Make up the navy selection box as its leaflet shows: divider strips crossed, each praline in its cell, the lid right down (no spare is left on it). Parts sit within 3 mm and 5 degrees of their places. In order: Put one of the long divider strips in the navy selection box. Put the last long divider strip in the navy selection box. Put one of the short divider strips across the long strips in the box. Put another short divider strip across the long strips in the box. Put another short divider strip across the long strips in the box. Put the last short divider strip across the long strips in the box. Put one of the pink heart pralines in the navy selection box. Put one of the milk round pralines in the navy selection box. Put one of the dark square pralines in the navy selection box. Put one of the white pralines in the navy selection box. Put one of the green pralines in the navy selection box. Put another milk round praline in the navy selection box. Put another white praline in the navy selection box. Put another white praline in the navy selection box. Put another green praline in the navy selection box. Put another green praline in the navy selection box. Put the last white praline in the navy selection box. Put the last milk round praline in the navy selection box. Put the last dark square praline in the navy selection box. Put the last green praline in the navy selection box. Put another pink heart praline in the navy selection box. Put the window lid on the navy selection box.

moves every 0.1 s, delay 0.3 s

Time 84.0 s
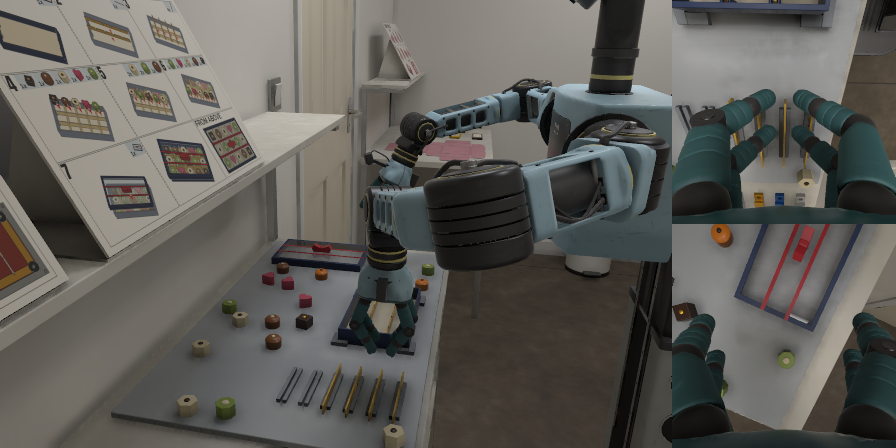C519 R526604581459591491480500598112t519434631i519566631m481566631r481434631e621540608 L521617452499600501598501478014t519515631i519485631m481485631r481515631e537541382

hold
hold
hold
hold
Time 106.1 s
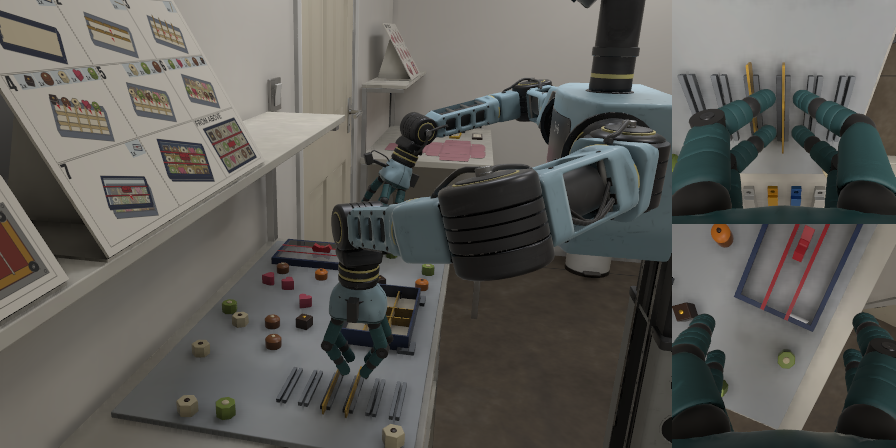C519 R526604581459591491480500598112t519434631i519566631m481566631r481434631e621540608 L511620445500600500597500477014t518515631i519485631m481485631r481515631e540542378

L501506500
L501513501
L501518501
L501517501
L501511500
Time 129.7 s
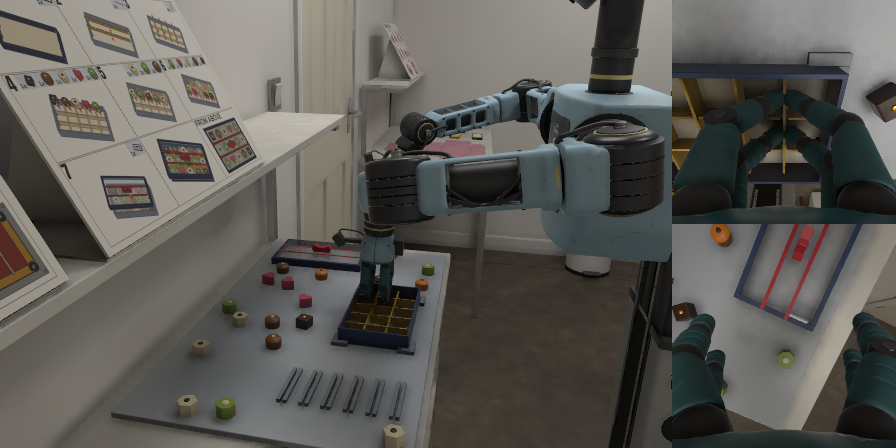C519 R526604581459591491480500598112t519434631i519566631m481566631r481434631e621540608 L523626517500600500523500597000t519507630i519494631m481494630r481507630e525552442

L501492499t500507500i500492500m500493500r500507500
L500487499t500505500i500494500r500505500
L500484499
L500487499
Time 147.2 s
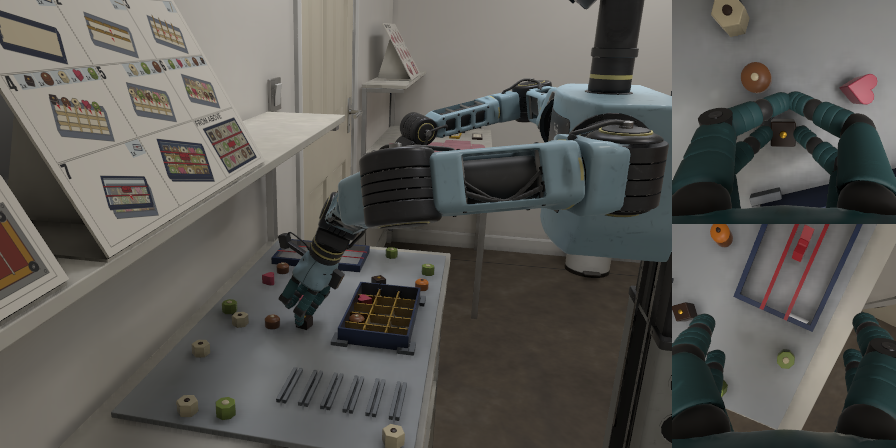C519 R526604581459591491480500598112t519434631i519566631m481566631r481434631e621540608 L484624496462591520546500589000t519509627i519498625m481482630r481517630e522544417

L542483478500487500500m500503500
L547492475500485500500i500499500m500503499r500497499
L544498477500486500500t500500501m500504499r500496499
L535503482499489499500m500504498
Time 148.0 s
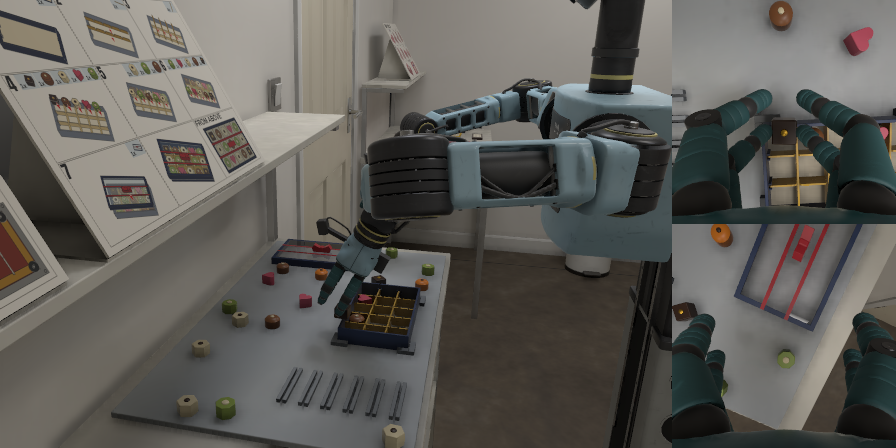C519 R526604581459591491480500598112t519434631i519566631m481566631r481434631e621540608 L503614487458590512527499596019t519518631i519482631m481481632r481519632e523539408

hold
Lm500506498r500494498
L500500499
L501503499
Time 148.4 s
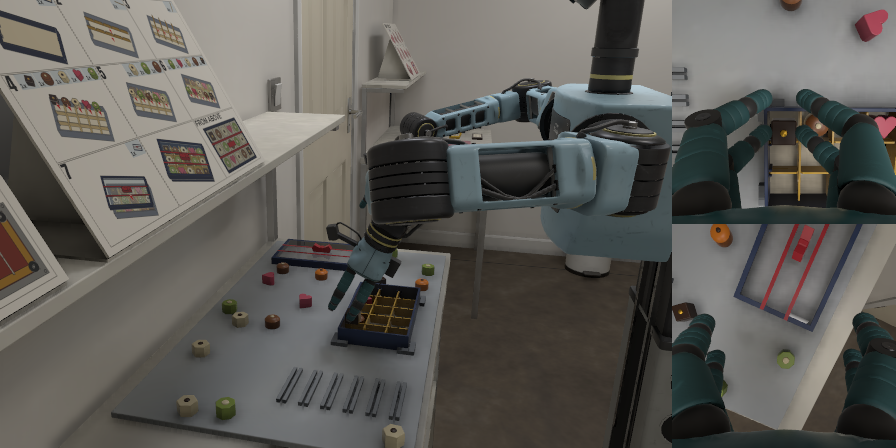C519 R526604581459591491480500598112t519434631i519566631m481566631r481434631e621540608 L507616485459590510523500597019t519518632i519482631m481481631r481519631e524540408

L502506499500499501500m500506498r500493498
L502508499m500507498
L502508499
hold
Lr500492498
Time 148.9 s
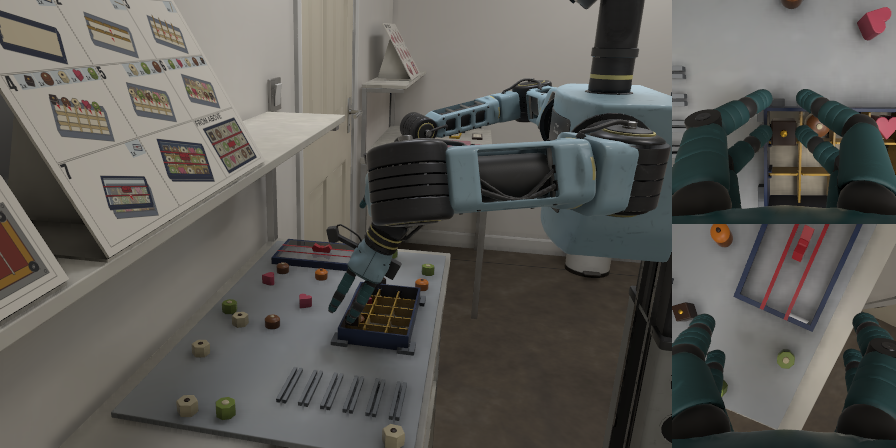C519 R526604581459591491480500598112t519434631i519566631m481566631r481434631e621540608 L507617485458590510523500597019t519518632i519482631m481481631r481519631e523540408

Lm500508498
hold
Lr500492498
Lt500506499i500494500m500502498r500498498
L500498500t500514500i500486501m500491499r500509499
L500497500m500489499r500511499
L500493500t500509500i500490500m500488499r500512499
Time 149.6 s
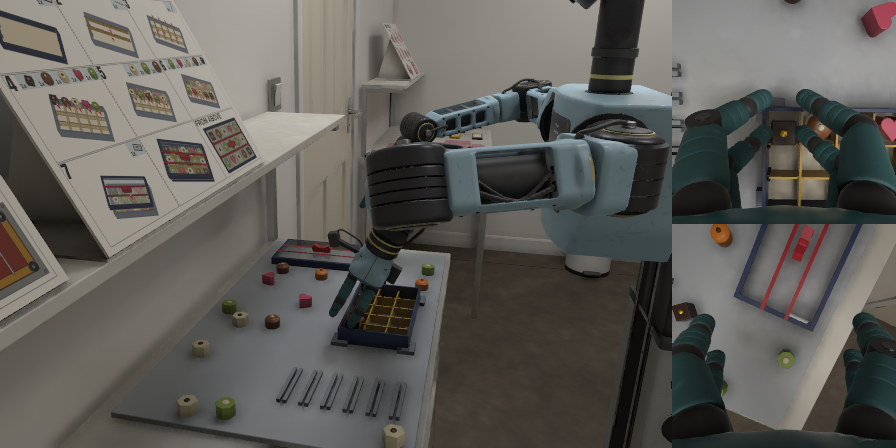C519 R526604581459591491480500598112t519434631i519566631m481566631r481434631e621540608 L507619485458590509522500597019t519518632i519482631m481481631r481518631e523542409

L499490498500500501500m500492500r500508500e500493498
L493488492e502490494
L485490485501499502500m500498501r500502501
L473493474501497503500
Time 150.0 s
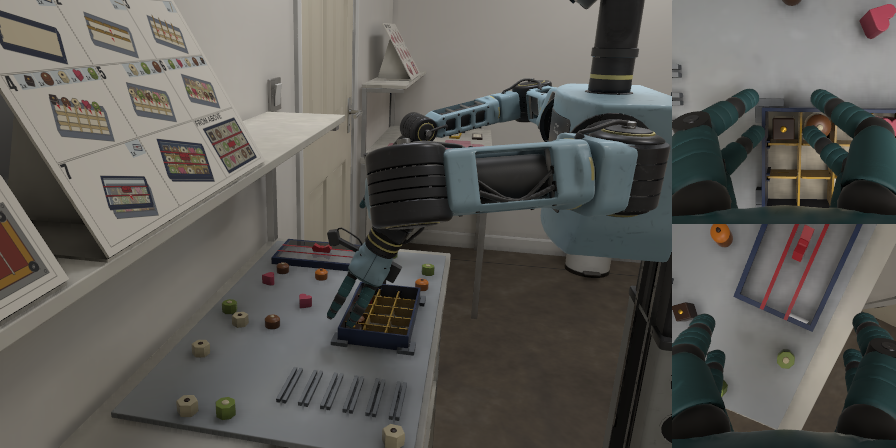C519 R526604581459591491480500598112t519434631i519566631m481566631r481434631e621540608 L507618485458590509522500597045t519531631i519470631m481472630r481528630e523541409

L464495466501496505500
L458497459501495505500
L455498457501495506500
L453498455501495506500
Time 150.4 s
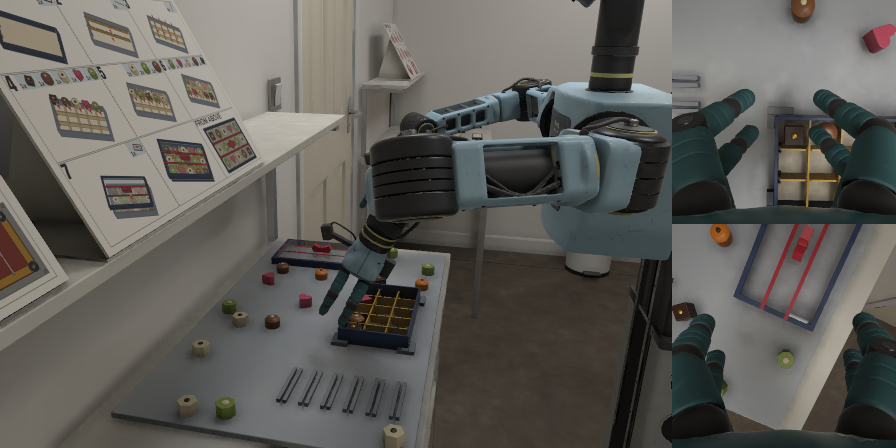C519 R526604581459591491480500598112t519434631i519566631m481566631r481434631e621540608 L502615481456589510521500598048t519532631i519468631m481468631r481532631e524538404

L453498455501495506500
L453499455501495506500
L453499455500494506500e511500483
L453499455500494507500e509500486
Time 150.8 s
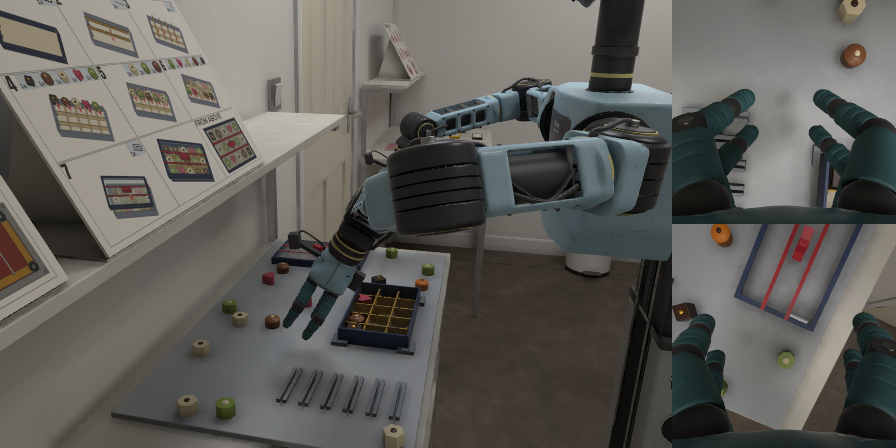C519 R526604581459591491480500598112t519434631i519566631m481566631r481434631e621540608 L487614467450586508516500599048t519532631i519468631m481468631r481532631e529538393

L453499455500494507500e507499490
L453499455500495507500
L454501456500495506500
L457503459500495506500
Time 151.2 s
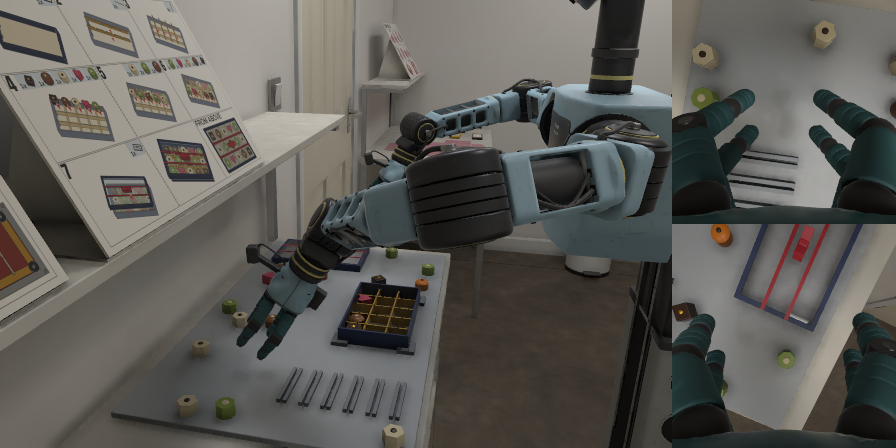C519 R526604581459591491480500598112t519434631i519566631m481566631r481434631e621541608 L470614452444583505509500600048t519532631i519468631m481468631r481532631e533539386

L462506464500496505500
L473510473500497504500
L483512483500498503500
L492509492
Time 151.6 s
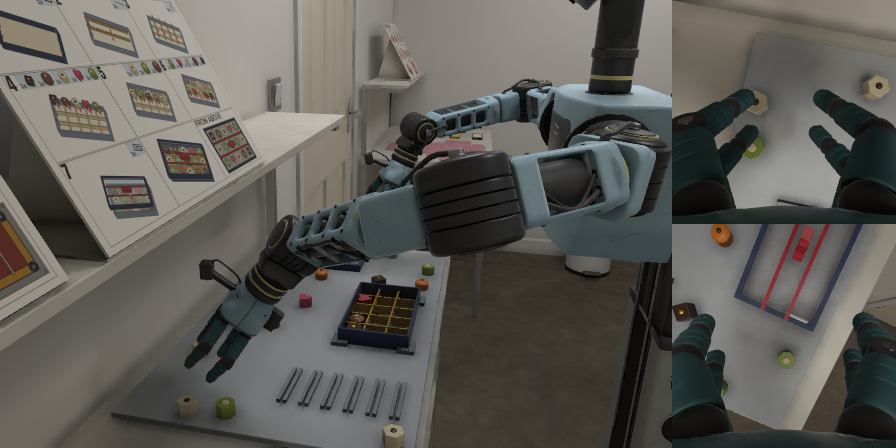C519 R526604581459591491480500598112t519434631i519566631m481566631r481434631e621540608 L454614437439579502503500600048t519532631i519468631m481468631r481532631e535539384

hold
hold
hold
L502500500
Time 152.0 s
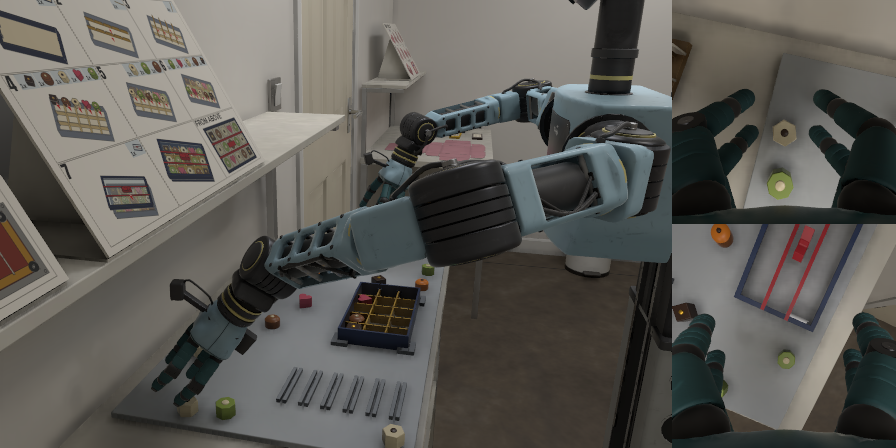C519 R526604581459591491480500598112t519434631i519566631m481566631r481434631e621540608 L446618429436577500501500600048t519532631i519468631m481468631r481532631e534542385

hold
L502503500500498500500t500495500i500505500m500505500r500495500
L502509501500496500500
L503514501500495500500t500495500i500505500m500505500r500495500
L502515500t500495500i500505500m500505500r500495500
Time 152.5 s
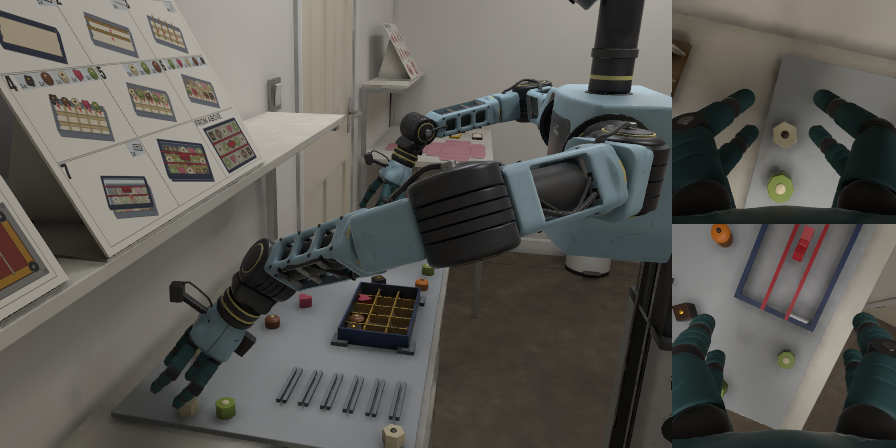C519 R526604581459591491480500598112t519434631i519566631m481566631r481434631e621540608 L446618429435576500500500600048t519532631i519468631m481468631r481532631e534542385

L502512500t500497499i500504499m500504499r500496499
Lt500490497i500515496m500516496r500484496
Lt500496499i500505499m500506499r500494499
Lt500491498i500513497m500513497r500487497
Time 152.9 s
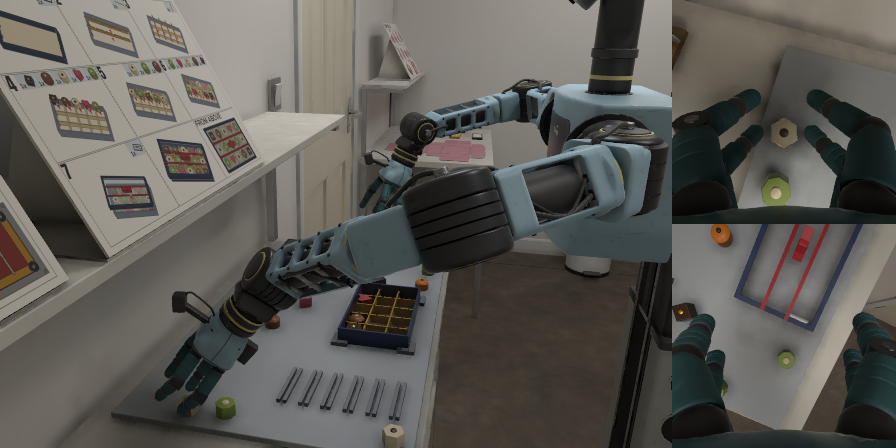C519 R526604581459591491480500598112t519434631i519566631m481566631r481434631e621540608 L446623430436577497496500600036t519526631i519474631m481474631r481526631e533544387

Lt500504502i500495502m500496502r500505502
L501500500m500495502
Lt500502501i500498501m500501500r500499500
L500501499t500491497i500513496m500514495r500486495
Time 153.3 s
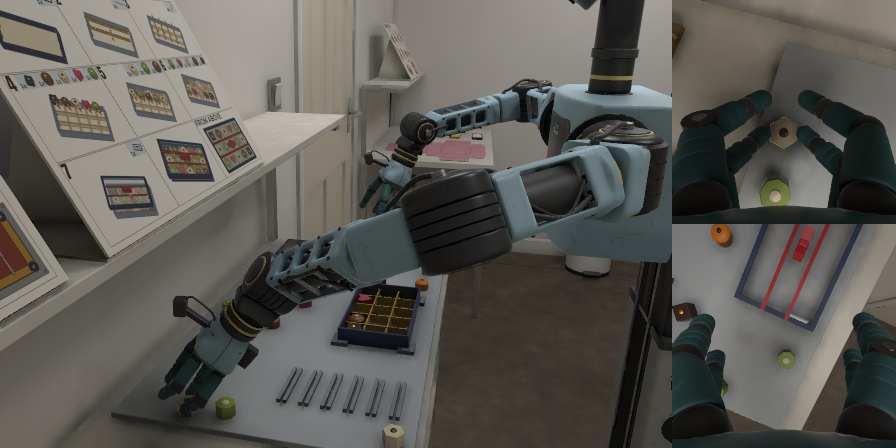C519 R526604581459591491480500598112t519434631i519566631m481566631r481434631e621540608 L446624430436576497496500600018t519518629i519484629m481480630r481519630e533545387

Lt500482493i500526489m500527488r500472488
Lt500499500i500502500m500504499r500496499
L501496500t500497499i500506498m500516494r500484494
L501489500t500494498i500508496m500525489r500475489
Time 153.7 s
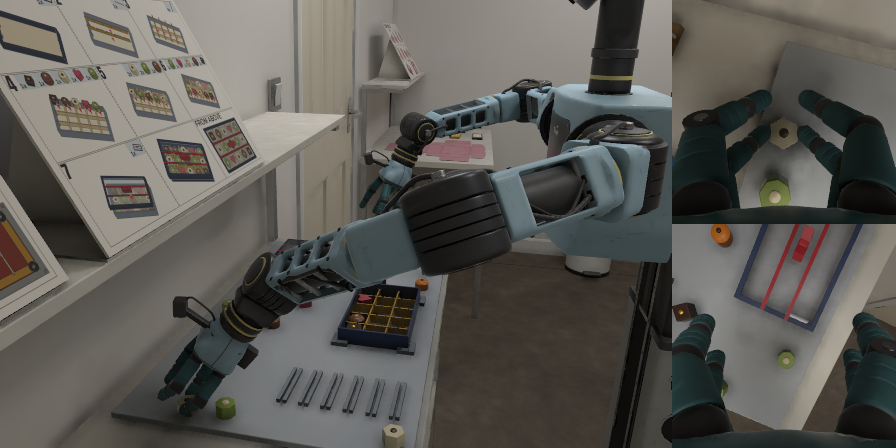C519 R526604581459591491480500598112t519434631i519566631m481566631r481434631e621540608 L446624430436576497496500600015t519517629i519486629m481481630r481519630e533545387

L505480504t500493497i500509495m500522491r500479491
L512472512501499500500t500507504i500487505m500501501r500500501
L523472524501497500500r500500501e500486498
L533477535500496500500r500499501
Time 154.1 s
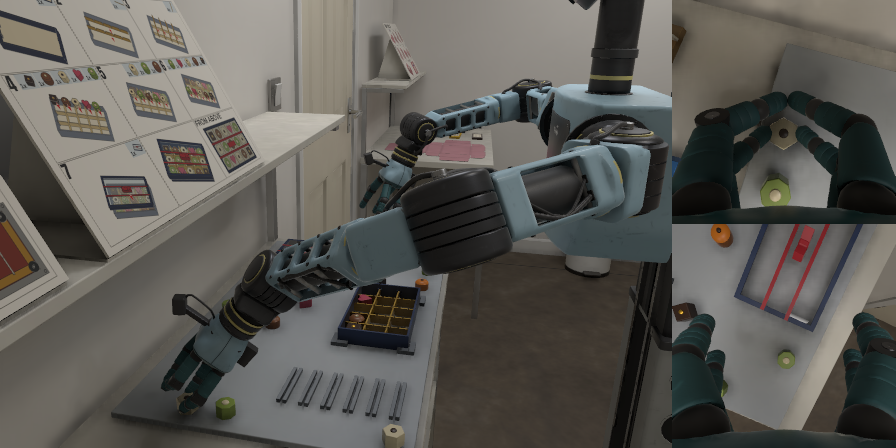C519 R526604581459591491480500598112t519434631i519566631m481566631r481434631e621540608 L446622430436576497496500600000t519509627i519497625m481481630r481518630e533545387

L541485544500495500500
L544492549500495500500m500503500r500497500
L546497551500495500500t500501500r500496500
L546499550500495499500m500504500
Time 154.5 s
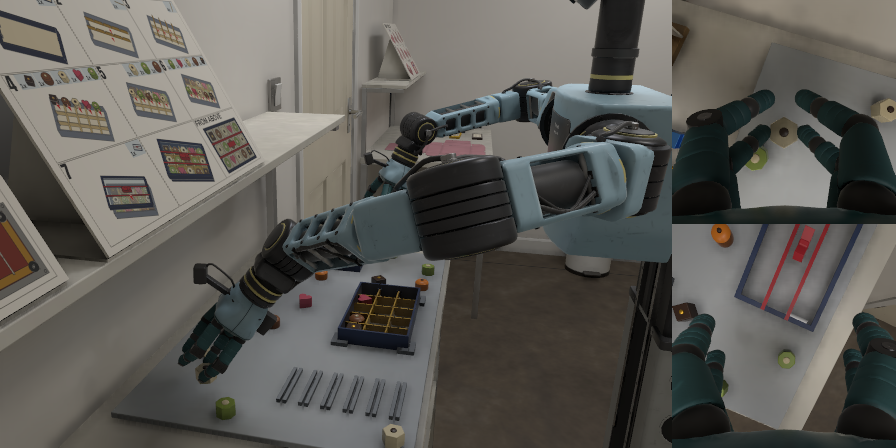C519 R526604581459591491480500598112t519434631i519566631m481566631r481434631e621540608 L454613438436576495492500600017t519517631i519484630m481480632r481520632e533540386

L547500550500495499500m500504499r500496499e483501533
L547500550500495499500m500505499r500496499e483502538
L547500551500495500500m500505498r500495498e483502544
L547500550500495500500
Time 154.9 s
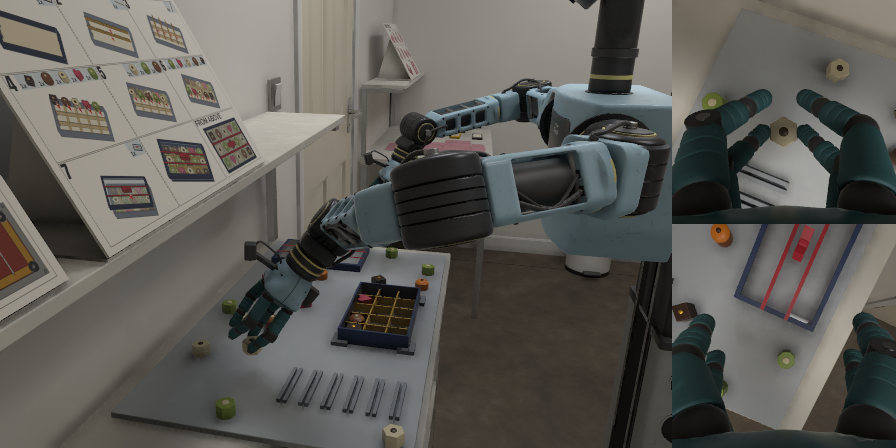C519 R526604581459591491480500598112t519434631i519566631m481566631r481434631e621540608 L469612455436576492487499599020t519518631i519482631m481480632r481520632e530541392

L546500550500495500500m500506498r500495498
L546500549500495500500
L546500550500495499500m500506498r500494498
L546500549500495499500
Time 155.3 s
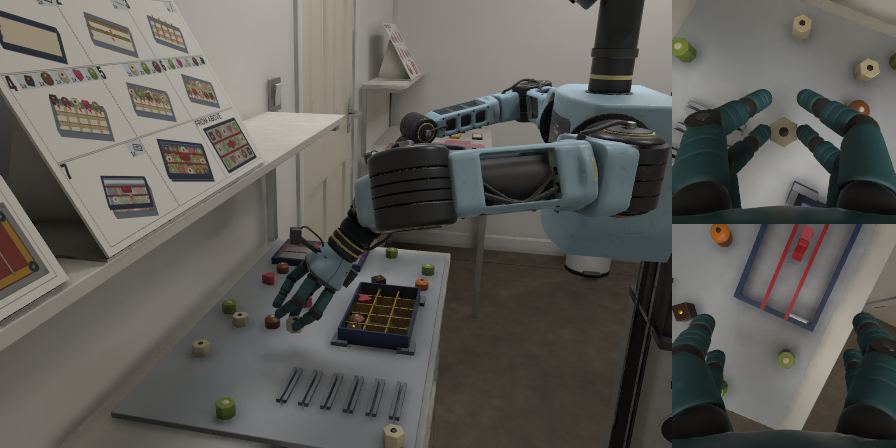C519 R526604581459591491480500598112t519434631i519566631m481566631r481434631e621540608 L485612473437576488481499598020t519518631i519482631m481480632r481520632e524541406

L545501547500496500500m500507498
L542501544500496500500
L534504536500497500500r500493498
L525507526
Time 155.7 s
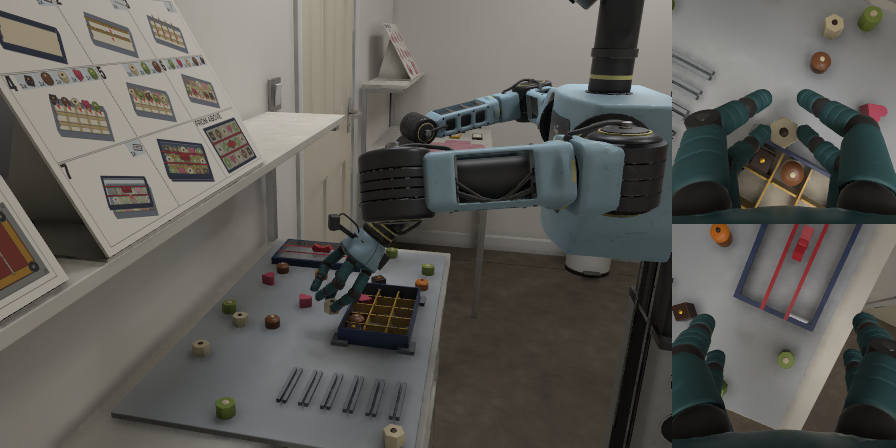C519 R526604581459591491480500598112t519434631i519566631m481566631r481434631e621540608 L500612490438577484475500597020t519518631i519482631m481480632r481520632e522545425

L515508514501499500500m500508497r500493497
L507505506r500492497
L503502501
hold
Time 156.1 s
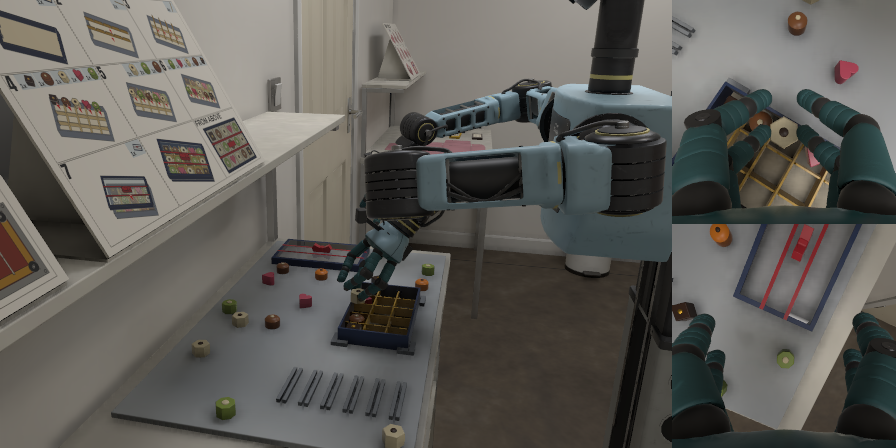C519 R526604581459591491480500598112t519434631i519566631m481566631r481434631e621540608 L511614502438577481471500596020t519518631i519482631m481480632r481520632e524550441

hold
L501503498499500502500m500508498
L501506498499500503500m500509497r500491497
L501508498499500504500e503502509
L501508499499500504500e503499510
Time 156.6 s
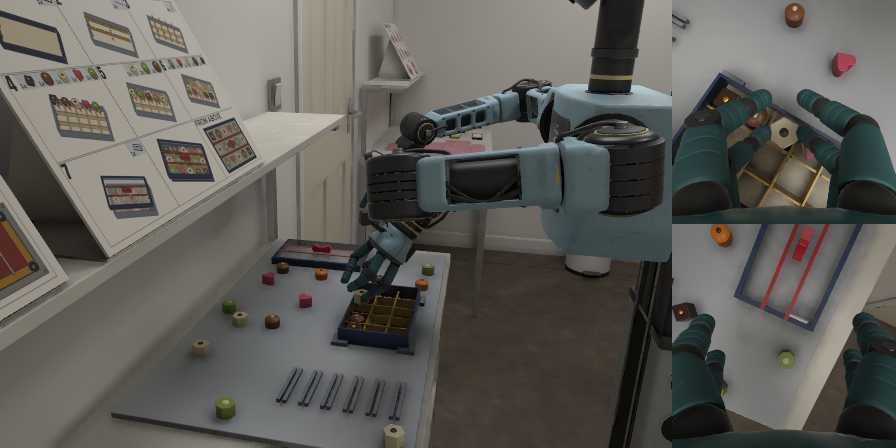C519 R526604581459591491480500598112t519434631i519566631m481566631r481434631e621540608 L512615503438577482471500596020t519518631i519482631m481481631r481519631e525551443

Le502497508
Lr500490497
L501500499500500501500m500510497
hold
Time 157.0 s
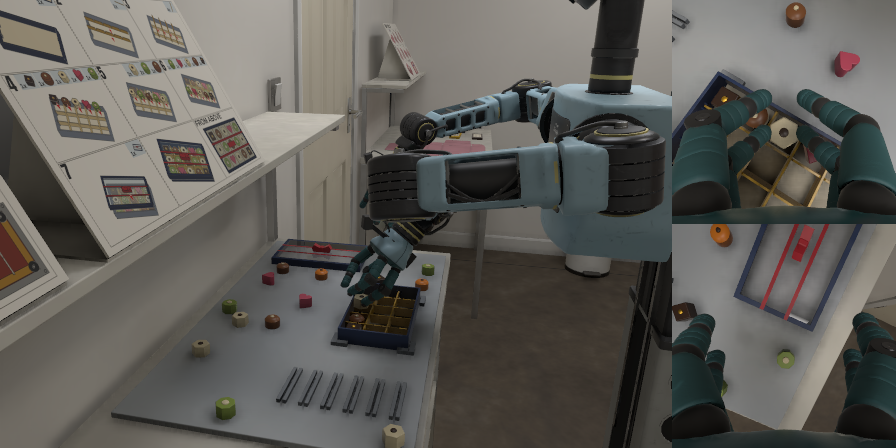C519 R526604581459591491480500598112t519434631i519566631m481566631r481434631e621540608 L512618503435574481471500596020t519518631i519482631m481481631r481519631e525551445

hold
L501499498t500506500i500493500m500504498r500496498
L501497498t500514500i500486501m500494499r500506499
L500493498m500492499r500508499
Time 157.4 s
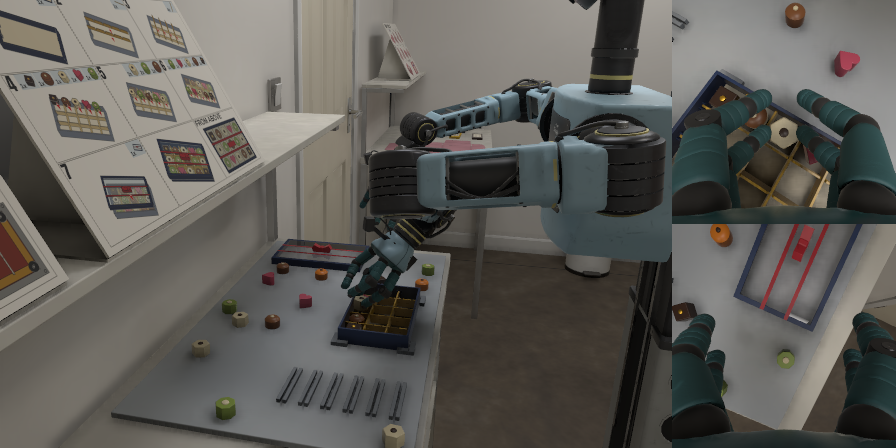C519 R526604581459591491480500598112t519434631i519566631m481566631r481434631e621540608 L512618503434573480471500596020t519518631i519482631m481481631r481519631e526551446

L499489497i500491500m500490499r500509499
L494488489500503499500m500491500r500508500
L486489479501506497500m500494501r500506501
L476492465501511496500
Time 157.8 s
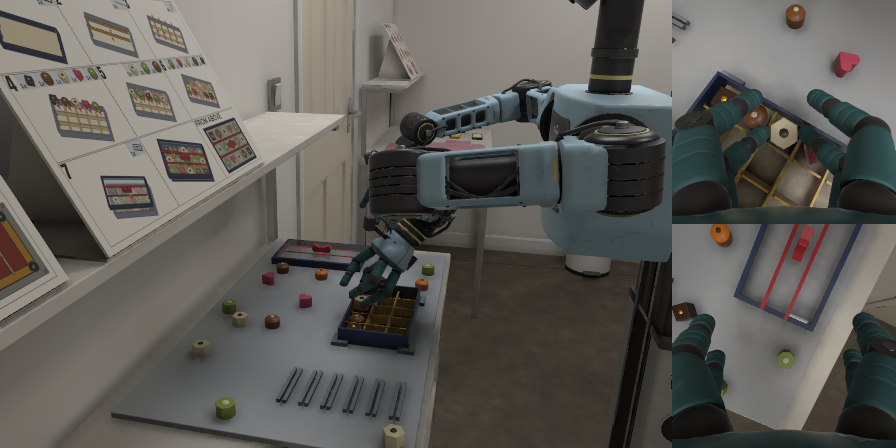C519 R526604581459591491480500598112t519434631i519566631m481566631r481434631e621540608 L512618503434573480471500596041t519529631i519472631m481477630r481523630e525550446

L468494454501514494500
L463497446501517494500
L461498443501518493500
L460499442500518493500
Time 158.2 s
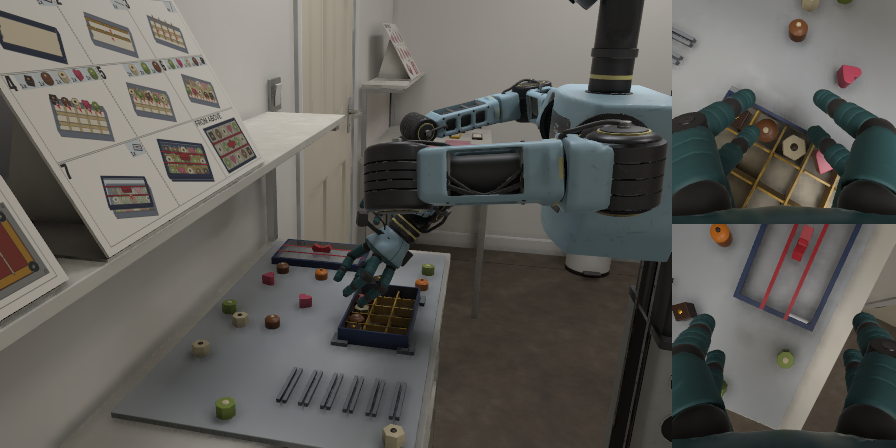C519 R526604581459591491480500598112t519434631i519566631m481566631r481434631e621540608 L508614497435574485477500597048t519532631i519468631m481469631r481531631e523546437

L460499442500518493500
L459500441499518493500
L459499441500519493500e529490441
L459500441499519493500e529490450
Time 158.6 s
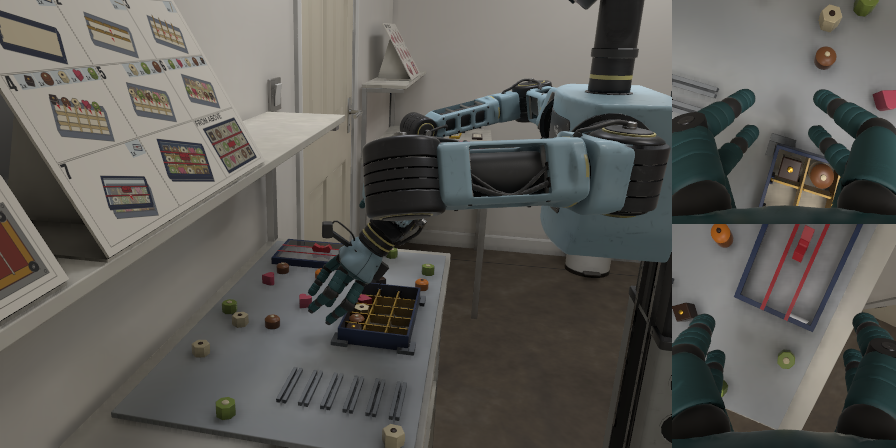C519 R526604581459591491480500598112t519434631i519566631m481566631r481434631e621540608 L495613479439579499498500600048t519532631i519468631m481468631r481532631e523540410

L459499442499519493500
L459500442498519493500
L459501442498519494500
L461503445498518495500
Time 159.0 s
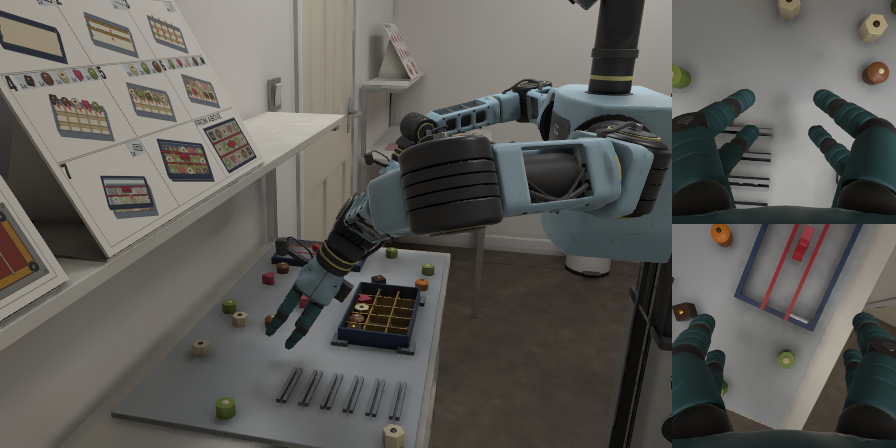C519 R526604581459591491480500598112t519434631i519566631m481566631r481434631e621541608 L481614460448585511520500598048t519532631i519468631m481468631r481532631e532536388

L465505451498516496500
L474510464498512497500
L484512476498508498500
L493510488
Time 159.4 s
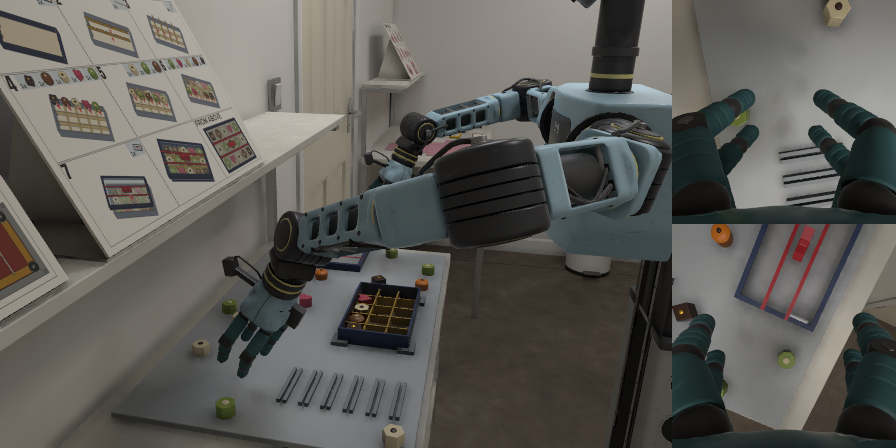C519 R526604581459591491480500598112t519434631i519566631m481566631r481434631e621540608 L467615440458589519541500591048t519532631i519468631m481468631r481532631e539535379

L498505495
hold
hold
hold
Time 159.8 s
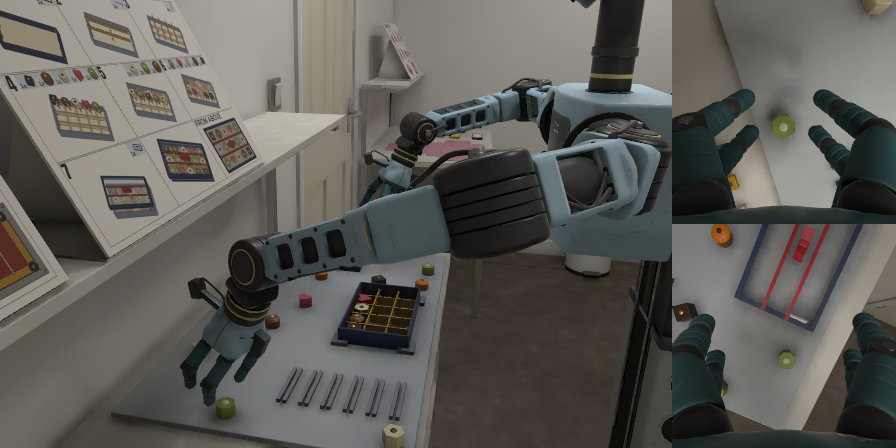C519 R526604581459591491480500598112t519434631i519566631m481566631r481434631e621540608 L460618430464591522551500586048t519532631i519468631m481468631r481532631e539538379

hold
hold
L501500501
hold
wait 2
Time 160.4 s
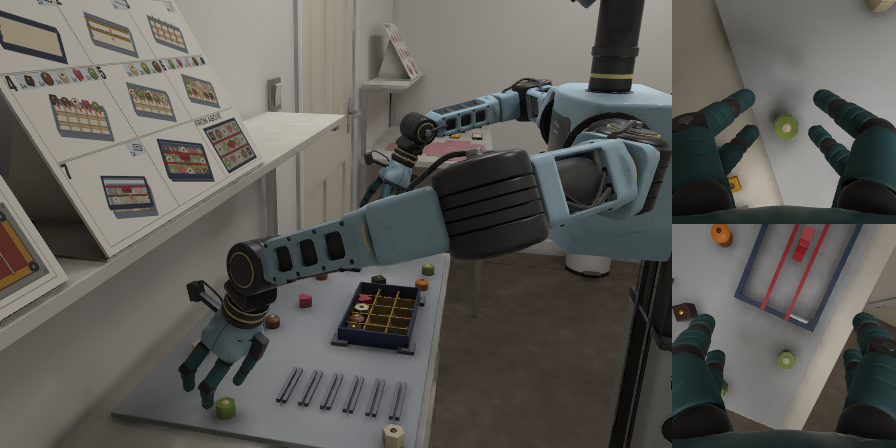C519 R526604581459591491480500598112t519434631i519566631m481566631r481434631e621540608 L459619430464591522551500586048t519532631i519468631m481468631r481532631e538538379

L502505501500501500500t500495500i500505500m500505500r500495500
L502510501500502500500
L502514501t500495500i500505500m500505500r500495500
L502514500t500495500i500505500m500505500r500495500
L502509500t500494498i500509498m500509498r500491498
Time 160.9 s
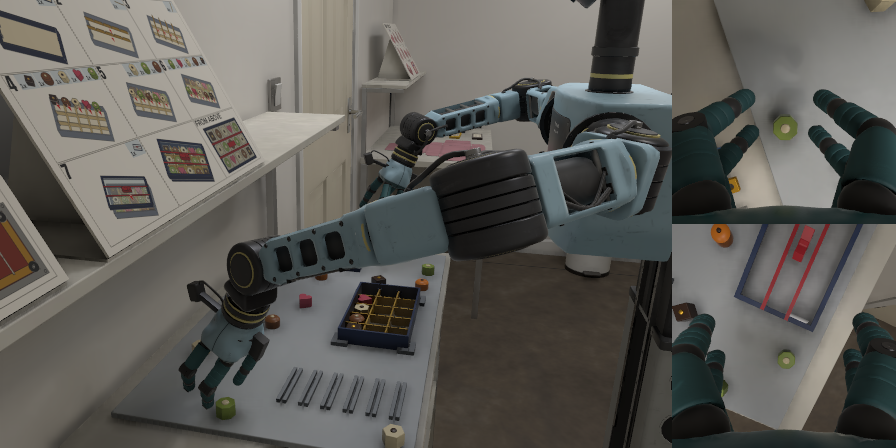C519 R526604581459591491480500598112t519434631i519566631m481566631r481434631e621540608 L459619430464591522552500586047t519531631i519469631m481469631r481531631e538538380

Lt500498500i500503500m500503500r500498500
hold
hold
hold
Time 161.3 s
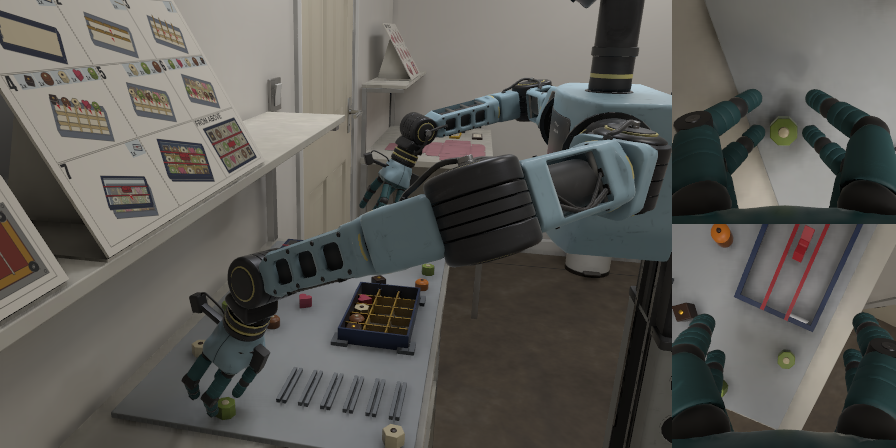C519 R526604581459591491480500598112t519434631i519566631m481566631r481434631e621540608 L460624431464591522553500585033t519525631i519475631m481475631r481524631e537540381

L500501500t500495500i500505500m500505500r500495500
Li500505500r500495500
L500501500t500495500r500495500
L500499499t500495499i500508498m500508498r500492498
L501493499t500490496i500515494m500516494r500484494
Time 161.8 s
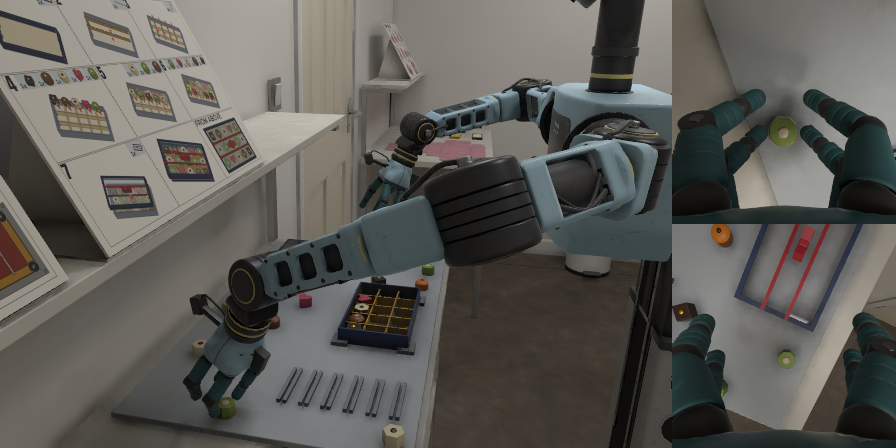C519 R526604581459591491480500598112t519434631i519566631m481566631r481434631e621540608 L460625431464591522553500585028t519522631i519478631m481478631r481522631e537540381

L502485501t500499500i500500501m500502500r500498500
L507476510t500503501i500495502r500498500e502489498
L513471520500501500500i500492503e502484499
L522474535e499484503
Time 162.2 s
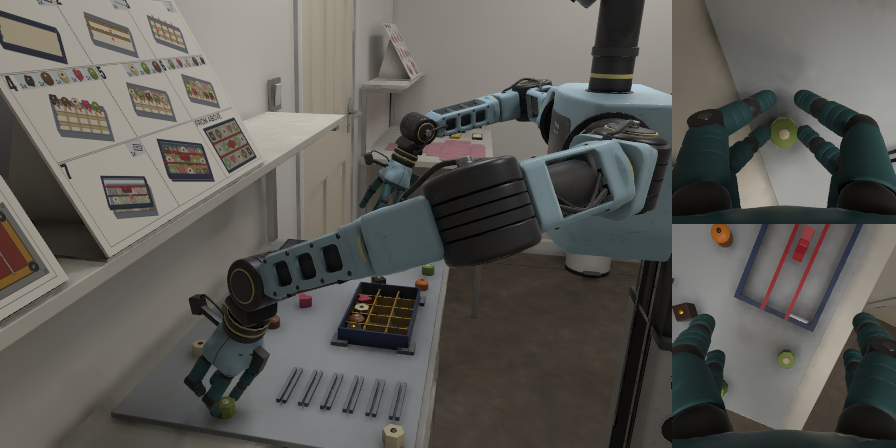C519 R526604581459591491480500598112t519434631i519566631m481566631r481434631e621540608 L460624430464591522553500585009t519514629i519489628m481481631r481520631e537540381

L529481546m500503499r500496499
L534489554500501499500m500504499
L535494557r500496499
L536497558m500504499r500495499
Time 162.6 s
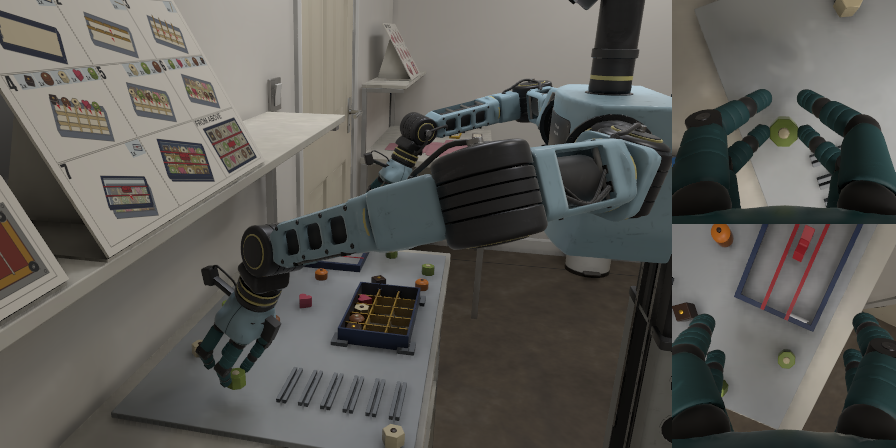C519 R526604581459591491480500598112t519434631i519566631m481566631r481434631e621541608 L464615438464591522553500584021t519518631i519482631m481479632r481521631e538535380

L536499558501502500500m500505499
L536500557r500495499
L536500557m500506498r500495499e481496535
L536499557500501500500
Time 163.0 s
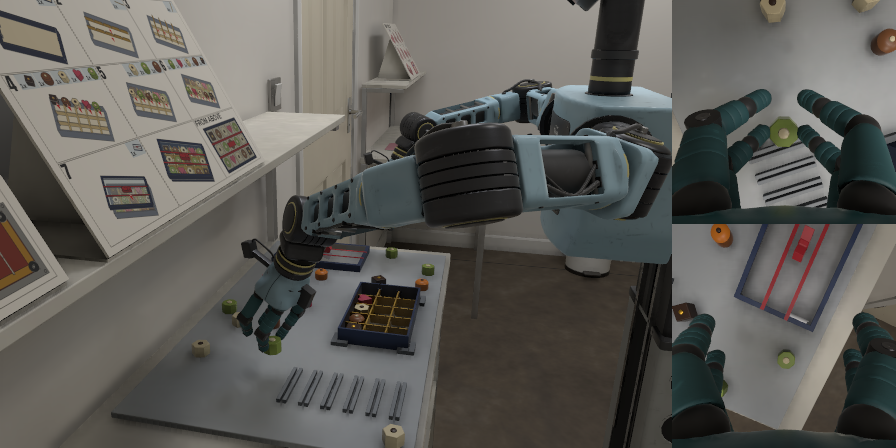C519 R526604581459591491480500598112t519434631i519566631m481566631r481434631e621541608 L476613458465591522554500584021t519519631i519482631m481479632r481520631e534533385

L536499557r500494499
L536500557500502500500m500506498
L536500557r500493498
L536499557e489500550
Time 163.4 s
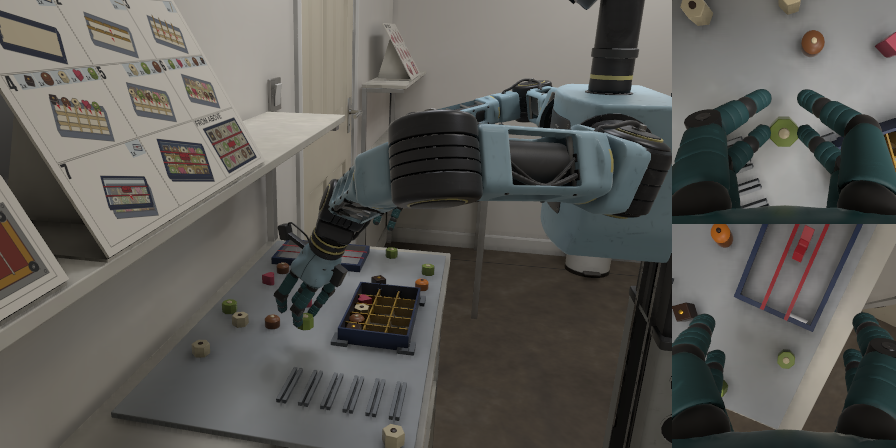C519 R526604581459591491480500598112t519434631i519566631m481566631r481434631e621540608 L488613478465591523555500583021t519519631i519482631m481480631r481520632e528531396

L536499556501501500500m500507498
L536499556501502500500r500493497
L535500555r500492497
L533501553
